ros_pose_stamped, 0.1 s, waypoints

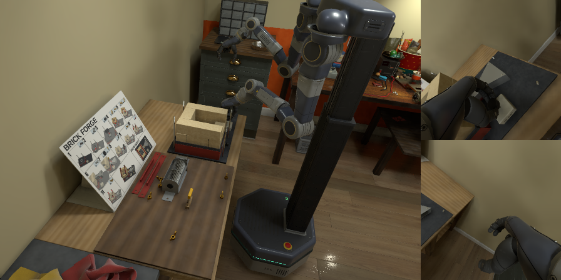R 460 -384 263, 0 0 -100, 100 0 0, 64, tips 15 7 125, 24 86 125, 6 86 125, -10 40 66, -21 39 59. L 380 -58 80, 0 0 -100, -97 26 0, 19, tips 15 -31 124, 24 -65 125, 6 -64 125, -10 -43 56, -22 -42 51. Base. Camera 277 1178 832, 12 -80 -59, -98 -20 8
right_pose: {position: {x: 0.4600, y: -0.3838, z: 0.2632}, orientation: {x: 0.708, y: 0.706, z: 0.000, w: 0.003}}
right_gripper: {position: 0.0639}
right_thumb: {thumb_x: 0.0151, thumb_y: 0.0073, thumb_z: 0.1246}
right_index: {index_x: 0.0240, index_y: 0.0860, index_z: 0.1254}
right_middle: {middle_x: 0.0058, middle_y: 0.0863, middle_z: 0.1253}
right_ring: {ring_x: -0.0096, ring_y: 0.0403, ring_z: 0.0659}
right_little: {little_x: -0.0214, little_y: 0.0389, little_z: 0.0595}
left_pose: {position: {x: 0.3801, y: -0.0578, z: 0.0804}, orientation: {x: -0.608, y: 0.794, z: 0.003, w: 0.000}}
left_gripper: {position: 0.0189}
left_thumb: {thumb_x: 0.0147, thumb_y: -0.0308, thumb_z: 0.1242}
left_index: {index_x: 0.0236, index_y: -0.0654, index_z: 0.1253}
left_middle: {middle_x: 0.0061, middle_y: -0.0639, middle_z: 0.1253}
left_ring: {ring_x: -0.0104, ring_y: -0.0430, ring_z: 0.0558}
left_little: {little_x: -0.0220, little_y: -0.0418, little_z: 0.0508}
base: {forward: 0.0000, left: 0.0000, turn_left: 0.000}

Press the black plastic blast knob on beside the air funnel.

right_pose: {position: {x: 0.4599, y: -0.3836, z: 0.2631}, orientation: {x: 0.708, y: 0.706, z: 0.001, w: -0.002}}
right_gripper: {position: 0.0651}
right_thumb: {thumb_x: 0.0154, thumb_y: 0.0072, thumb_z: 0.1241}
right_index: {index_x: 0.0239, index_y: 0.0858, index_z: 0.1253}
right_middle: {middle_x: 0.0058, middle_y: 0.0862, middle_z: 0.1252}
right_ring: {ring_x: -0.0098, ring_y: 0.0401, ring_z: 0.0655}
right_little: {little_x: -0.0212, little_y: 0.0389, little_z: 0.0589}
left_pose: {position: {x: 0.3808, y: -0.0565, z: 0.0746}, orientation: {x: -0.611, y: 0.792, z: 0.000, w: 0.001}}
left_gripper: {position: 0.0045}
left_thumb: {thumb_x: 0.0161, thumb_y: -0.0489, thumb_z: 0.1182}
left_index: {index_x: 0.0218, index_y: -0.0545, index_z: 0.1221}
left_middle: {middle_x: 0.0056, middle_y: -0.0546, middle_z: 0.1217}
left_ring: {ring_x: -0.0102, ring_y: -0.0426, ring_z: 0.0559}
left_little: {little_x: -0.0214, little_y: -0.0410, little_z: 0.0514}
base: {forward: 0.0003, left: 0.0003, turn_left: 0.000}
